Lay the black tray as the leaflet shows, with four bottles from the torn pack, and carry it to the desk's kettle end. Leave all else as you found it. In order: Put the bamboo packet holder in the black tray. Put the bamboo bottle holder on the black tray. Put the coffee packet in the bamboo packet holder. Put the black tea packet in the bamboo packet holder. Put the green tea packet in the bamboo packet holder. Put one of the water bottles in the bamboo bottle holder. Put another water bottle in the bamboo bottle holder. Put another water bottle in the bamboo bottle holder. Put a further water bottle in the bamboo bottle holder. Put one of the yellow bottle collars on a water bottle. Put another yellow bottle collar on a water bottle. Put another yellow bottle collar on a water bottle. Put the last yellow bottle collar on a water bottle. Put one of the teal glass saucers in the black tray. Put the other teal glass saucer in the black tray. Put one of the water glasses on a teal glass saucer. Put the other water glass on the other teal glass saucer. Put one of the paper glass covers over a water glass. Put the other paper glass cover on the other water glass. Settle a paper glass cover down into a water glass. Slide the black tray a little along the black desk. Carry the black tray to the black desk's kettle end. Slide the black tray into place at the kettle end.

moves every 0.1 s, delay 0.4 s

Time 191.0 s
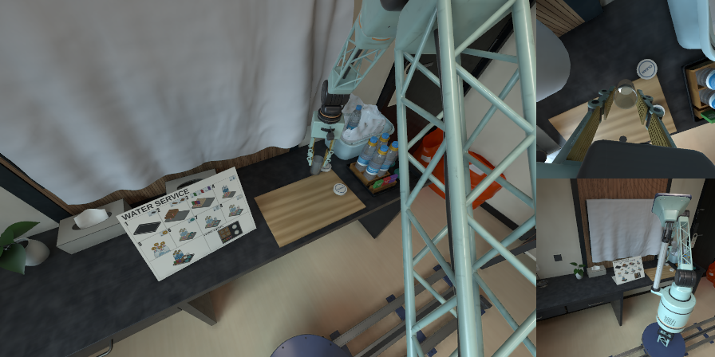C550 R559671432500600501599500488053e557501350

R545464501
R545464501
R544464500
R544464501
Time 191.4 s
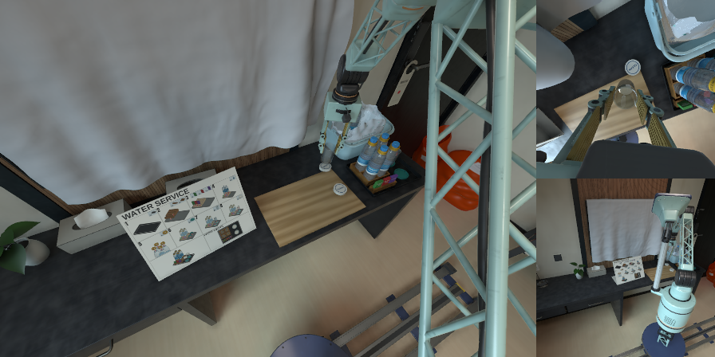C550 R573652432500600501599500488053e564492342

R545466501
R548468501
R550473501
R552477500
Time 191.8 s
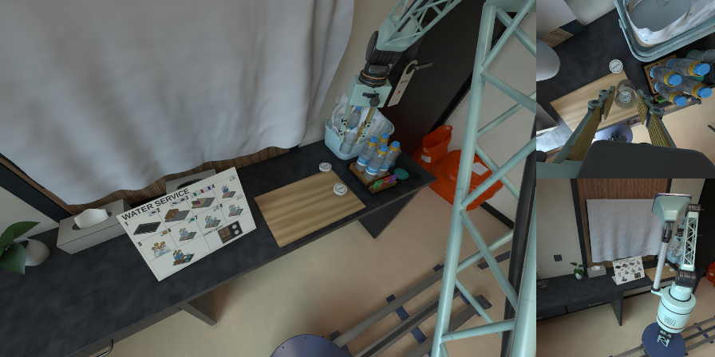C550 R591637433499600501599501488053e574487336

R554483501
R555488501
R556495501
R556501501
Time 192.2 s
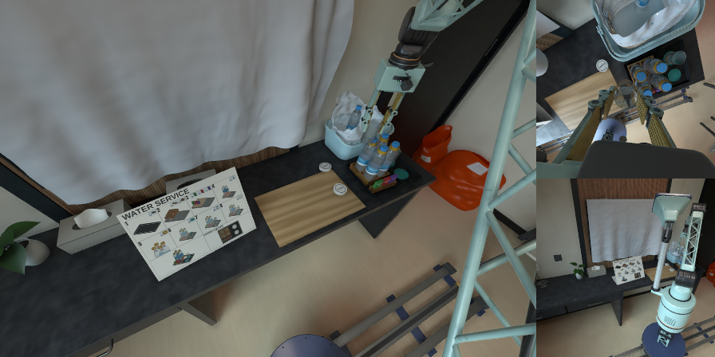C550 R612625433499600500599501488053e584486333

R557506501
R556511501
R553519501
R549526501
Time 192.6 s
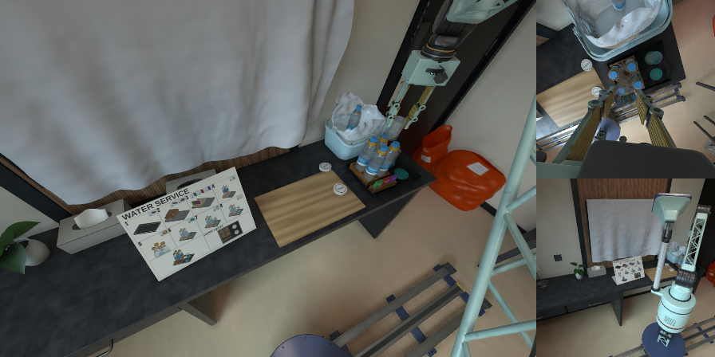C550 R636622434499600500599501488053e597491333

R543535501
R536543500
R526550501
R517554500
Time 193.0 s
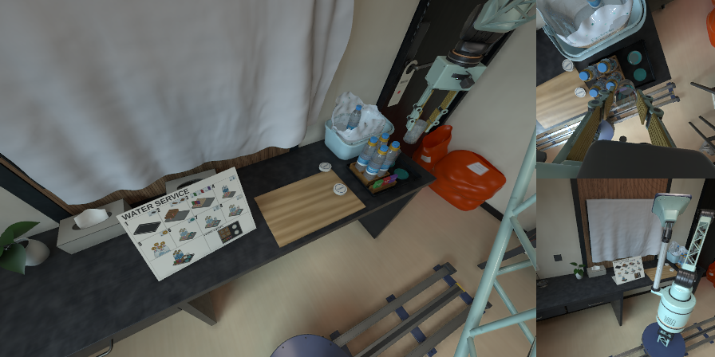C550 R658629434499600499599501488053e610501337

R508556501
R502557500
R499554500
R499548500
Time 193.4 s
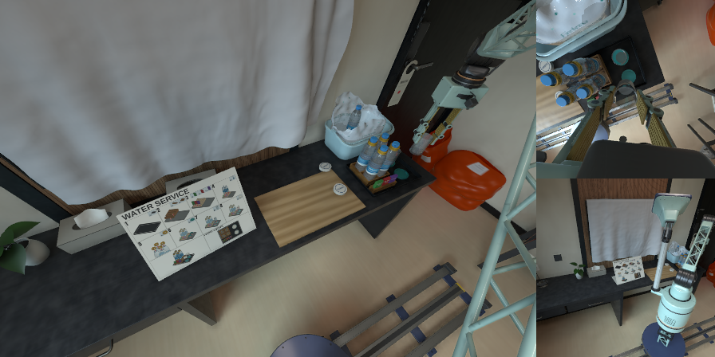C550 R670649434499600499599501488053e620514342

R499534501
R498521500
R498509500
R499503500
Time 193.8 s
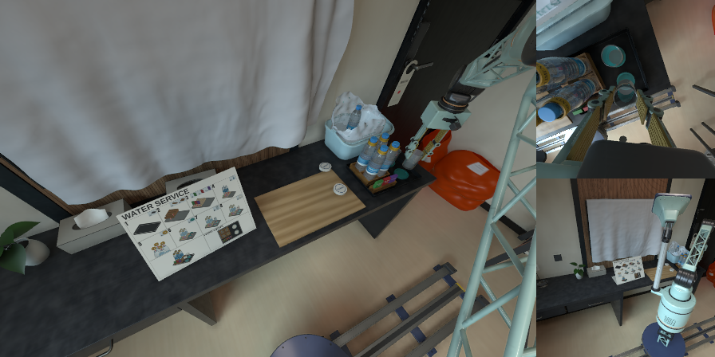C550 R671671434499600500599500488053e623525347

hold
hold
R500500500
hold
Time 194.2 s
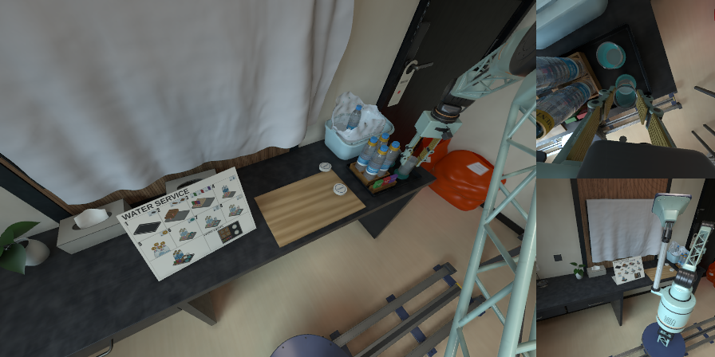C550 R671677434500600500599500488053e623528348

hold
R500502501
R500505502
R500509502
R499512500
R499511500
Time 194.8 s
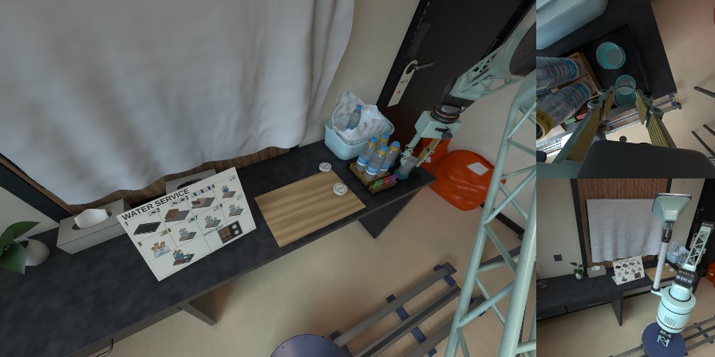C550 R671678435500600500599500488053e624528349

R500507500500500500514
R500502500
hold
hold
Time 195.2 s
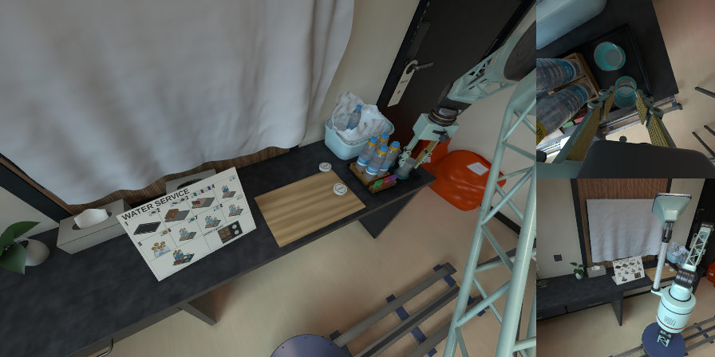C550 R671682435500600500599500488053e624531350

hold
hold
R500494500
R500486500
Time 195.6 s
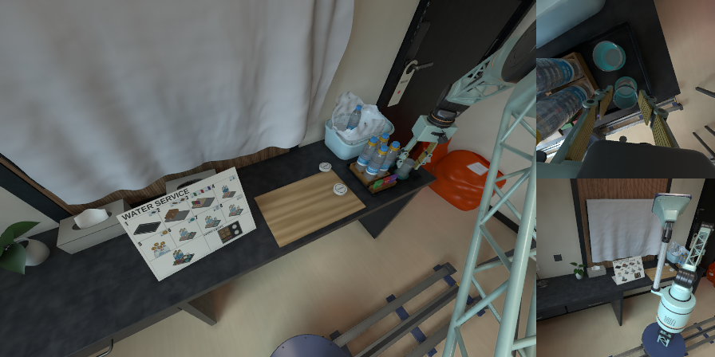C550 R671683435500600500599500488067e624531350

R500472500
R500461500
R499452500
R496447501500500500500
R490447502
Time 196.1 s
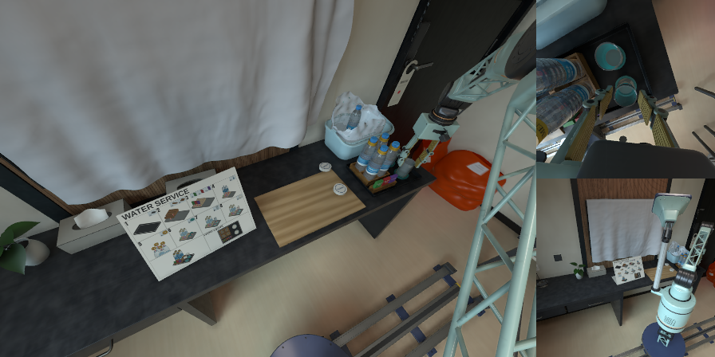C550 R671677435500600500599500488067e623527348

R483449501501500499500
R474454502502500499500
R466458503502501499508
R459467505503501499500
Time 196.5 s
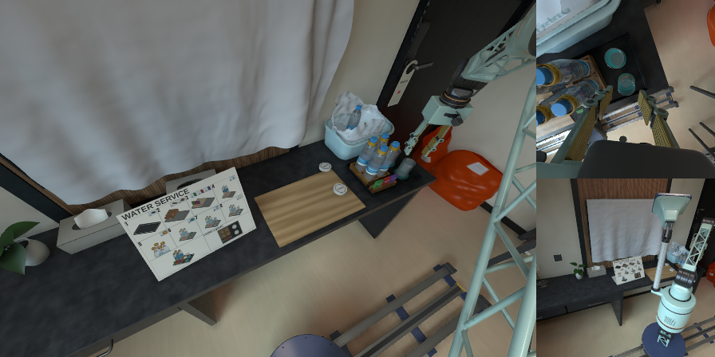C550 R669656435501600501599500488067e619515343

R453475506503501498500
R449483505504501498500
R446490505504501498500
R446495505504501498500
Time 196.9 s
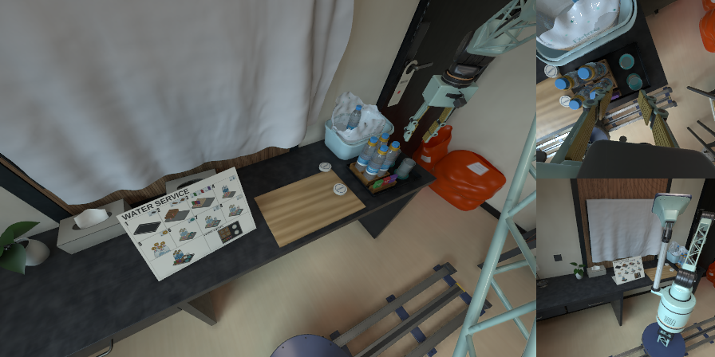C550 R656638437503600506599498487070e608500337

R445498506504501498500
R446500506504501499500
R446500505505501499500
R446501505505501499500
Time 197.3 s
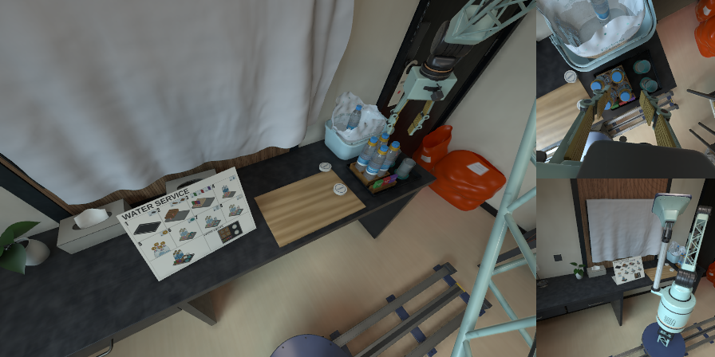C550 R633633439508599512599494485075e593489333

R445503505505500498500
R447509505504500498500
R448514505504501499500
R452522505504501499500
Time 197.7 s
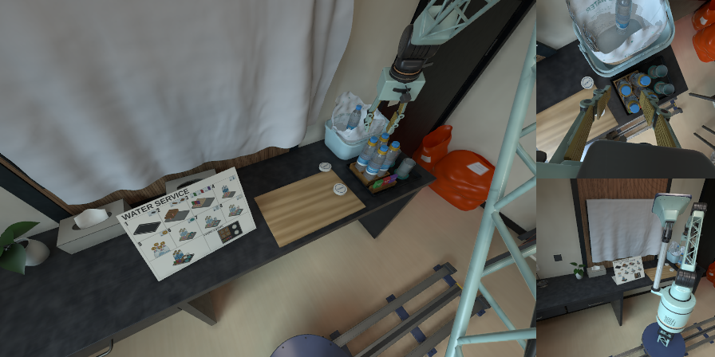C550 R610633441511597519598492482075e579483331

R456530504504500499500
R463539504504500499500
R471545503
R480551502502500500500
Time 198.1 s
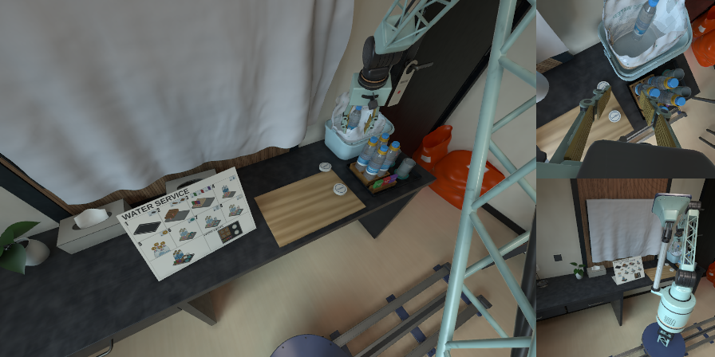C550 R589639443515596525597489480075e566482333

R487553501
R493553500
R497554500501500501500
R500550499
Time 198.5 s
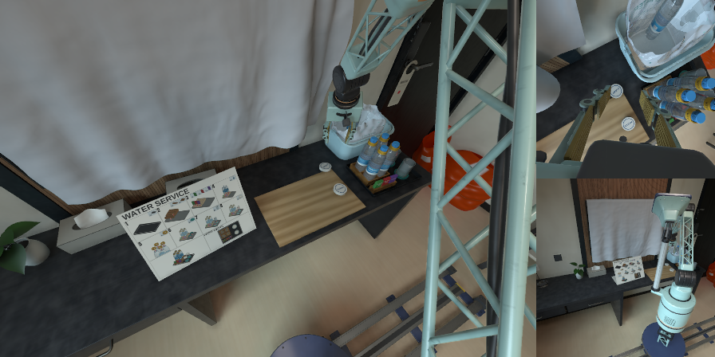C550 R576657444518594528597488479075e558490341

R500544499
R500532500
R500520500
R501509500
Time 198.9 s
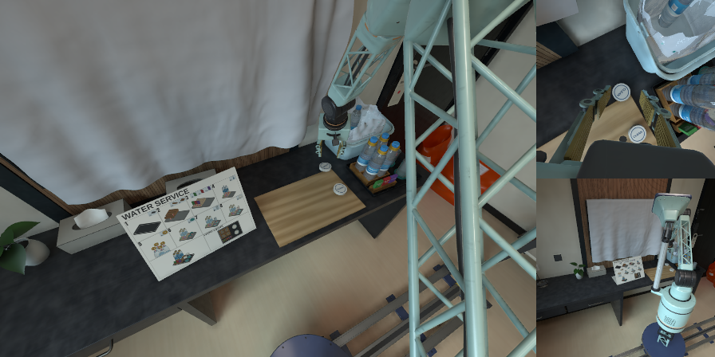C550 R574679444517594529597489479075e557503352

hold
hold
R500500500
hold
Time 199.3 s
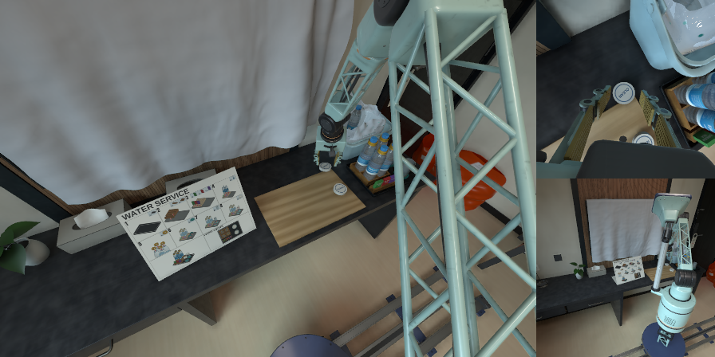C550 R574690444517594529597489479075e557510357

hold
R499506500
R498512501
R498516500
R500514499
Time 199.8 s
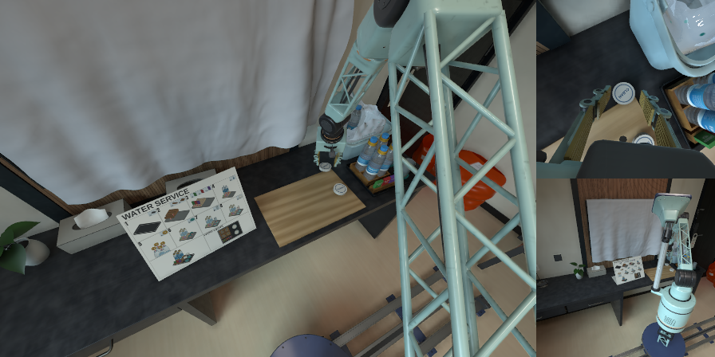C550 R574690444517594530597489479075e558510357

R501508499
hold
hold
R499500500500499500486
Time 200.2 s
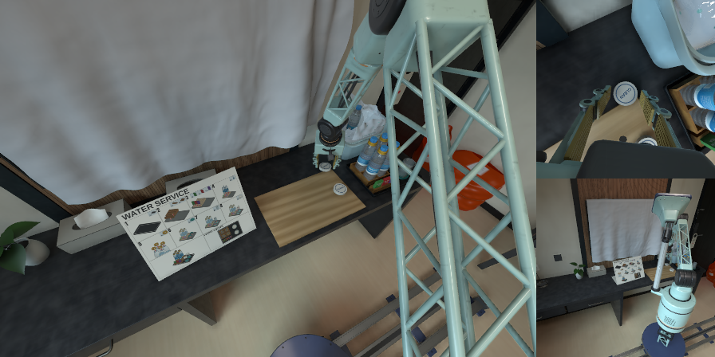C550 R574695444517594529597489479075e557514359

hold
R500500500
hold
hold
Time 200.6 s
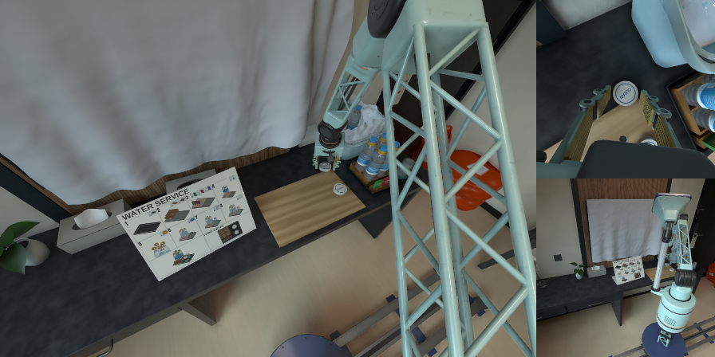C550 R574696444517594530597489480075e557515359

hold
hold
R500494500
R500486500
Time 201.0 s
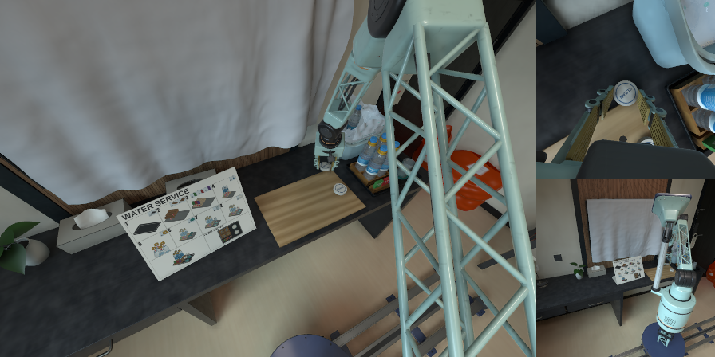C550 R574696444517594530597489480060e558515359

R500472500
R500461500
R500452499
R500448499
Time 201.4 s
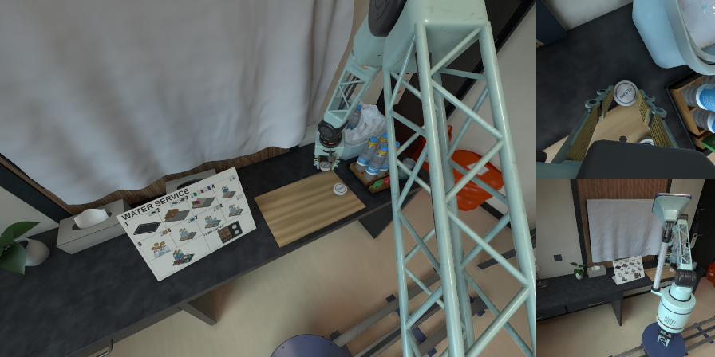C550 R574693444517594530597489480060e557513358

R501446500
R504446500
R509447501500500500500
R516449501
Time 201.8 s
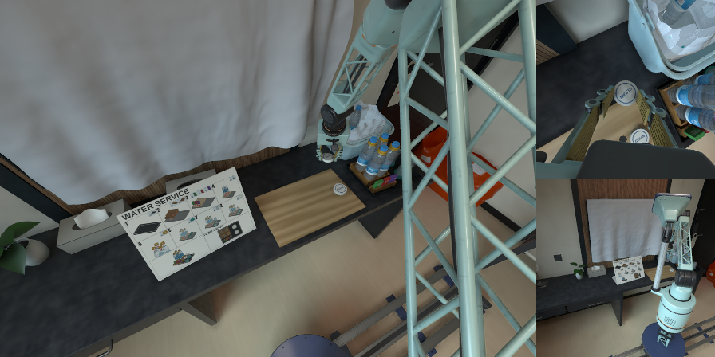C550 R574675444517594530597489480060e557500349

R525452503501499501500
R533457504501498501500
R540465504502497501500
R545473505502497501500
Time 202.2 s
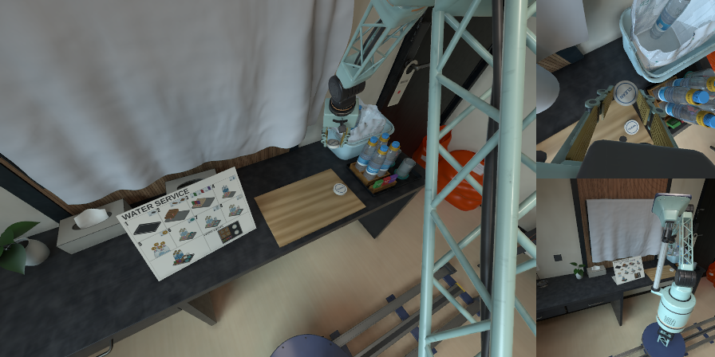C550 R577652444517594531597489480060e559487338

R551482506502497502500
R554489506503497502500
R555495505503497501500
R555498505503497501500
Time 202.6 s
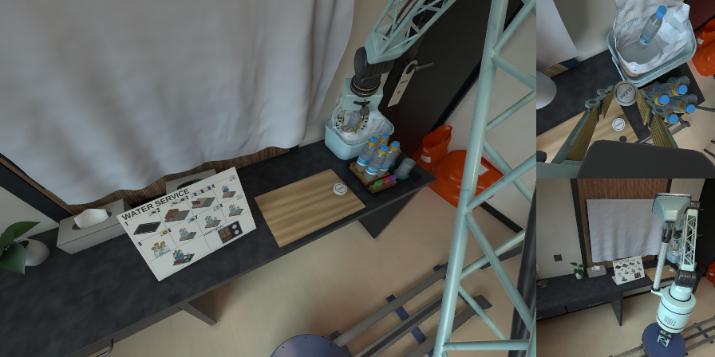C550 R593636446514593534598491484060e569480330

R554500505503497501500
R555500506504496501500
R554500506504496501500
R555504506504497501500
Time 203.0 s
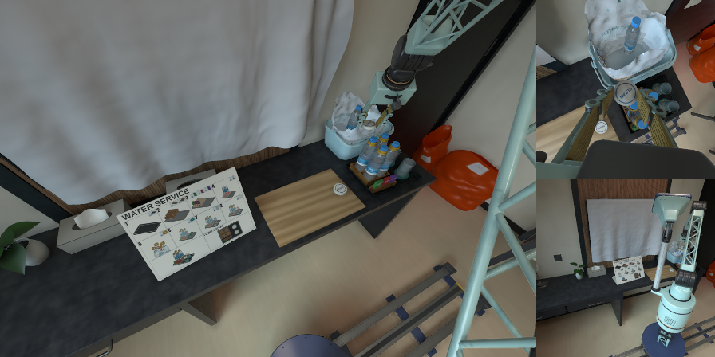C550 R616633448509593537599495488060e583481329

R553511505504497501500
R550518504504497500500
R544528504503498500500
R536538504503499500500
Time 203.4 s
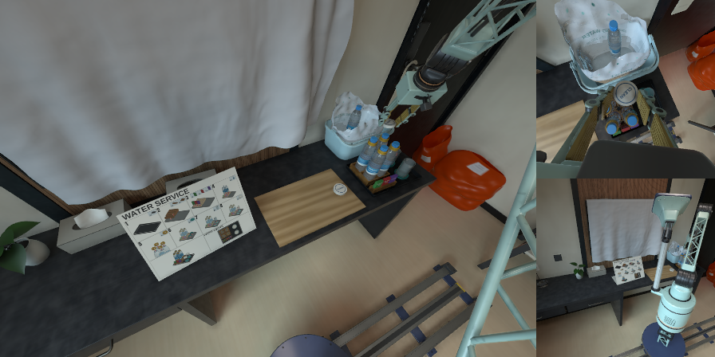C550 R638634451504591541600498494060e598487329

R526547503503499500500
R517551502
R508549501
R501545500501500499500
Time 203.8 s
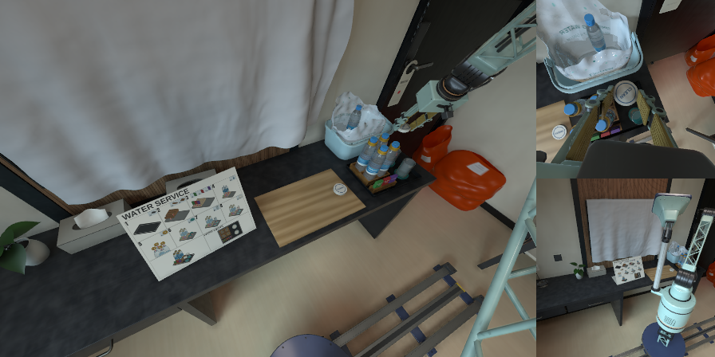C550 R657644453501590544600500498060e612498333

R499533499
R499521499
R499509500
R499503500
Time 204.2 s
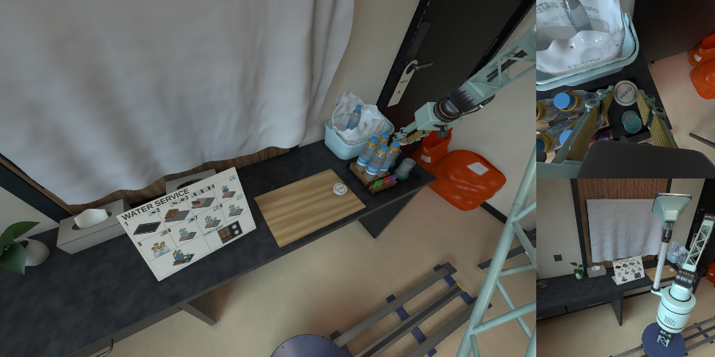C550 R662665454500589545600501499060e620510339

hold
hold
hold
R500503501
